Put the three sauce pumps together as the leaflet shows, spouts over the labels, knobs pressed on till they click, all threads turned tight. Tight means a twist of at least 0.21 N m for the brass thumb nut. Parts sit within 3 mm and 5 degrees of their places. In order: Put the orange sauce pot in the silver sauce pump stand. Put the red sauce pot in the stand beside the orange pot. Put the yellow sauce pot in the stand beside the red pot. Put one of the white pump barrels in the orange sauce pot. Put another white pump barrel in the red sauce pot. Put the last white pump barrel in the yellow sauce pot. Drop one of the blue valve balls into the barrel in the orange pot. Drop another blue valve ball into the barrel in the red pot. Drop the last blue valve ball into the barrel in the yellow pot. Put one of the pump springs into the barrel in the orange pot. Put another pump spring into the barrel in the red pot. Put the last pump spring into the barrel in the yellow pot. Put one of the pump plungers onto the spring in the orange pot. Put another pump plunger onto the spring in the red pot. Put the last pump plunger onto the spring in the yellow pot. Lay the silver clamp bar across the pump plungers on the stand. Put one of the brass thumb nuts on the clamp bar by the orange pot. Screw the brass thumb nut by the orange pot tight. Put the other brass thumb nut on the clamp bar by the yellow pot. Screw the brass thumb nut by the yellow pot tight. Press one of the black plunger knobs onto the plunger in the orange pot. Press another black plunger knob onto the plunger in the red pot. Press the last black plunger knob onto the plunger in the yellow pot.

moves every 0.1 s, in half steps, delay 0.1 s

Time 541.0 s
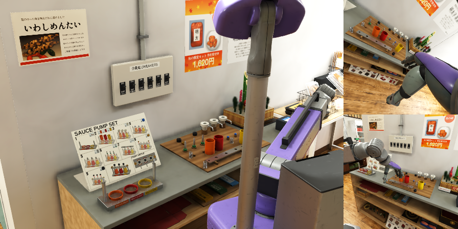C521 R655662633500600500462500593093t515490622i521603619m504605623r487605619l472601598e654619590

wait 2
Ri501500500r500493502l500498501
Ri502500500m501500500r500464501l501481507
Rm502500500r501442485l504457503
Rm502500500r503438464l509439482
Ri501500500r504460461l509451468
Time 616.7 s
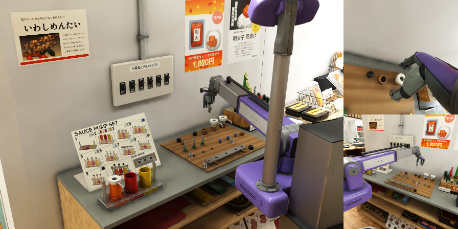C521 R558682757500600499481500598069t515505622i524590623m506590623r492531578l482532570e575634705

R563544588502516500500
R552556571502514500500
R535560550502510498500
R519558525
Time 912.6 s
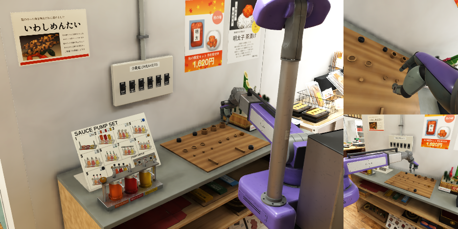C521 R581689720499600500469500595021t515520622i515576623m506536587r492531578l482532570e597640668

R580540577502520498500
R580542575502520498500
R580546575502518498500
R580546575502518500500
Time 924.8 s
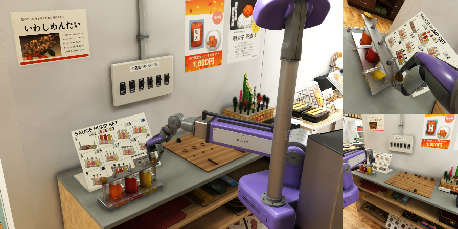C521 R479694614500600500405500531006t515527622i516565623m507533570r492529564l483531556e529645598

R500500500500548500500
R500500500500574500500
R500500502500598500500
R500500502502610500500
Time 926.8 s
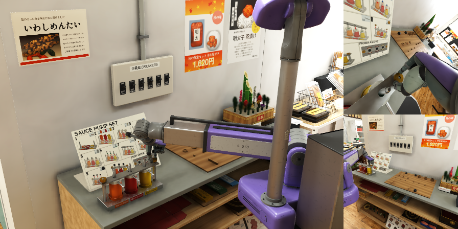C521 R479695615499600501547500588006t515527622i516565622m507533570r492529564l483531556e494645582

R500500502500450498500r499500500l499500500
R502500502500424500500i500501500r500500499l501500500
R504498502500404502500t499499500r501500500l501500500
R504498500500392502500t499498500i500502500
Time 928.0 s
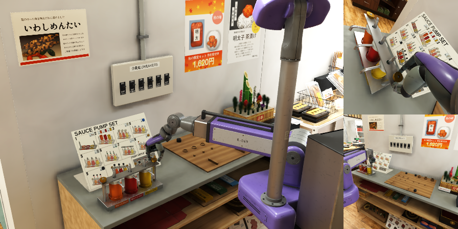C521 R479695615502600501402501518013t515523621i516568623m507533572r492529566l483531557e529645599

R502496500498394502500i499503500m500501506r500501506l500500506
R502496500498430504500m500501504r500501504l500500506
R502496500496468502500m500501503r500501503l500501506
Rt500500501
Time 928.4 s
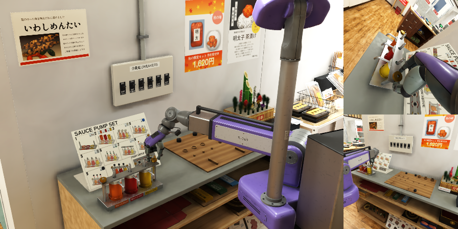C521 R479695615500600501408500461015t515523621i515572623m507534579r492529574l482531566e525645615

Rm500501503r500501502l500501502
Rm500501503r499501502l500501502
Rt500503500m499502505
R500498498t500506500i500498500
R500498498500502500500
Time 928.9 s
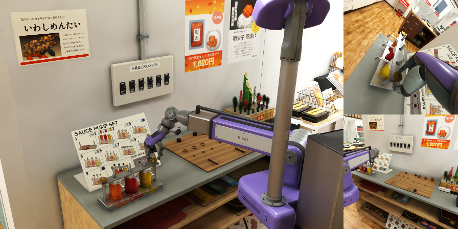C521 R479694615500600500408500460015t515523622i515572623m507536584r491531578l482532570e524645616

R502498498500504500500t500505500m500500501
Rt500500499i500498500
R502498498502504500500i500498500
R500498500502508500500
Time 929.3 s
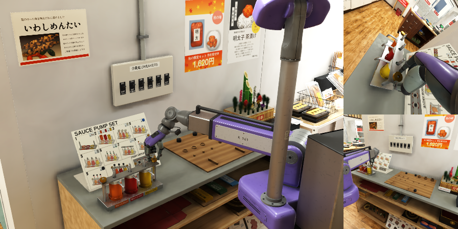C521 R479694615500600500408500462011t515527622i515570623m506536587r491531579l482532570e524645615

R502498500500512502500i500498500
R502498500500522502500t500499500i500498500
R502498500500538500500i500498500
R502498498500560500500i500497500
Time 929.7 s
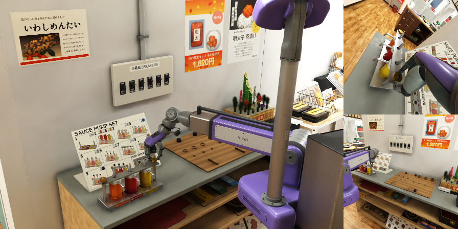C521 R479694615500600500405500467011t515525622i515568623m506536587r491531579l482532570e526645613

R504498500500584500500
R504498498500600500500t501504500r500500499
R504498500502608500500t502514497i502488498m500499497r500499497l501499498
R504498500502610500500t502522493i503479494m500498496r501499496l501499496
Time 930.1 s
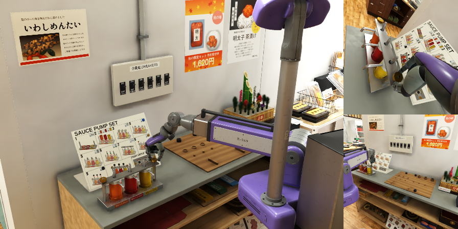C521 R479695615501600499402501521011t515525622i515566623m506536587r491531579l482532570e529645601

R502496500504608500500t503522492i504477493m500498496r501499496l502499496
R502496500504608500500t503524491i504475492m500498496r500499496l502500496
R502496500502608500500m501498496r500499496l502500496
R502496500502608500500m501499496r500499496l501499496
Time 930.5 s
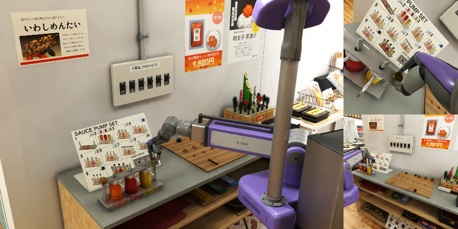C521 R479695615500600499442501581006t514528621i516564623m506534582r492530575l483531566e523645586

R502498500502610498500t505524491m500499496r500499496l501499496
R502498498502610498500m500499496r500499496l500499496
R502496498500610498500m500499496r500499496
R502496498500588498500i504476493m500499496r500499496l500500498
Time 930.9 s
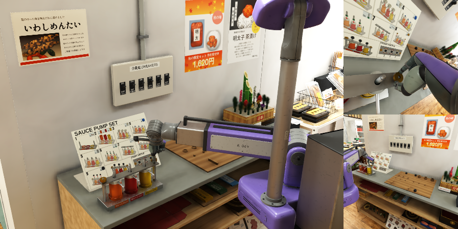C521 R480695615499600500511500599005t513528622i515564622m507533577r492529570l484530560e506645581

R502496500500550496500m500499496r500499496l500501498
hold
Rt506523491m500500497r500500497
hold
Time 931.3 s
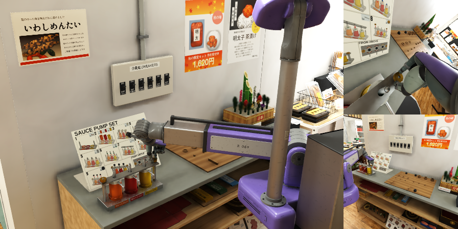C521 R480695615500600500548500587005t513528621i516564623m507532573r492528566l483531557e494645582

R502496500500500500500t504518494i502481495
R500496500500496500500t501506499i500494499m500500501r499500500
R500496500500488500500t499500500i500501500r500500501
R502496500500470500500t500499500
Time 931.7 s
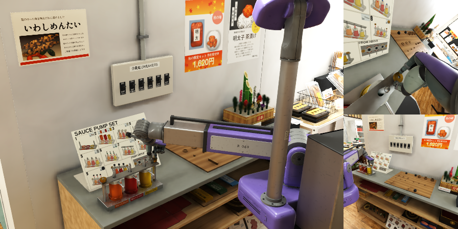C521 R480695615500600500548500588006t514527622i516565623m507532571r492528565l483531557e494645582

R502498500500452500500i501501500
R502498500500426502500t500499499
R502498500500406502500t499498499i500502500
R502498500500392502500t500495500i500506500m500501503r500500503l500499504
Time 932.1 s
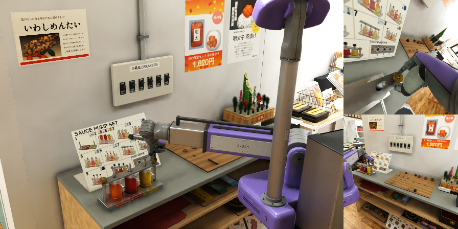C521 R479694615500600500518500598009t514525622i516567623m507532572r492528566l483531557e502645581

R502498500500388500500i499506500m500502506r500501505l499500504
R502498500500388502500t501499501i499504500m500501505r500501505l499501509
R502498500500390502500m499503510l500500506
R504496502500390504500t501502500i500499500r499503506l500502507
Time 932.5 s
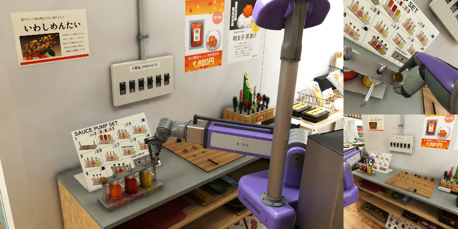C521 R479695615502600500455501590016t514521622i516573623m507533576r492528570l483531560e520645585

R502496502498388502500i500499500m500502507l500501502
R502496502498390502500m500501503r499502504l500501502
R500498500498390502500m500501502l500501502
R502498500498390504500r500500501l500500504
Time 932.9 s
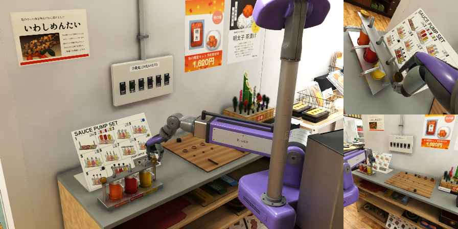C521 R479694615502600501406502535016t515523622i515572623m506536585r491531576l482532567e529645599

R502496500496396502500
R502496502496428502500l500500502
hold
hold
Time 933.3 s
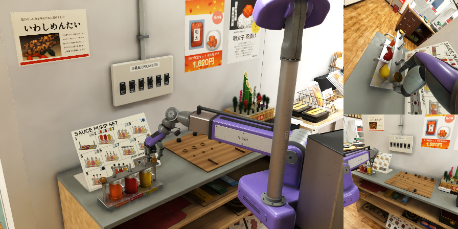C521 R479694615500600501407500463016t515523622i515572623m506536586r491531578l482532570e525644614

hold
R502498500500500500500
Rt500503500i500493499
R502500498500502500500t500505500i500491499
Ri500493499
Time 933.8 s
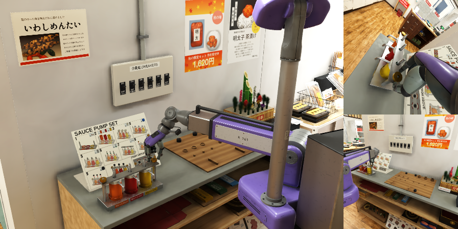C521 R479694615500600500408500460016t515523622i515572623m506536586r491531578l482532570e524645615

R502500498500504500500t500504500i500502500
R504498500t501505499i501497500
R504498500500504500500t502513496i502487498m500498496r500499496l501500498
R502498500500508500500t503522492i504477494l501499496
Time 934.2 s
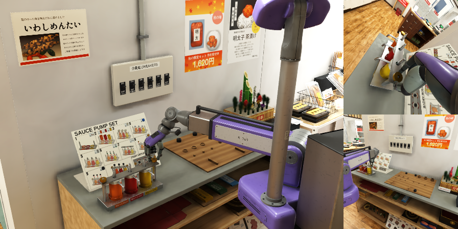C521 R479694615500600500408500462010t515526622i515567623m506536587r491531578l482532570e525645615

R502498500500512500500t503522492i504476493m500498496r500499496l502499496
R502498500500522500500t503525491i504475492m500498496r500499496l502499496
R502498498500536500500t503524491i502475492m500498496r500499496l502500496
R504498498500560500500m501499496r500499496l501499496
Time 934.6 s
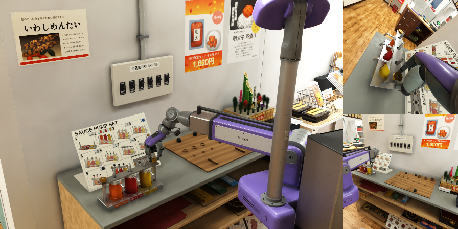C521 R479694615500600500405500467006t515528622i518565623m506534582r491530575l483531566e526645613

R504498498500586500500t506525490m501499496r500499496l501499496
R504498500502600500500m500499496r500499496l500499496
R504498500502606500500t506525491i504476493m500499496r500499496
R504498500502608502500t505524491m500499496r500499496
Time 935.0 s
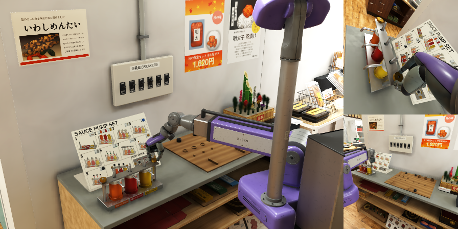C521 R479695615501600499402501521005t514529622i515565623m507533577r492529570l484530560e529645601

R502498500502610502500m500499496r500500496l500501499
R502498500502610500500
R502498500502608498500m500500497r500500497l500501499
R502498500502610498500
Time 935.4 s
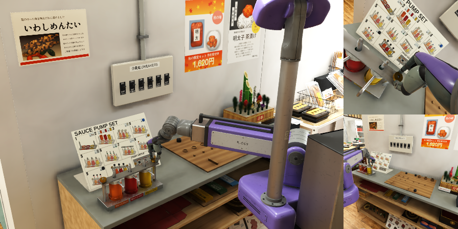C521 R480694615500600499441501581004t515529622i515565623m507531572r492528567l483530557e523645587

R502498500502610498500m500501498r500500497
R502498500502610498500
R502500500500610498500
R502498500500588498500
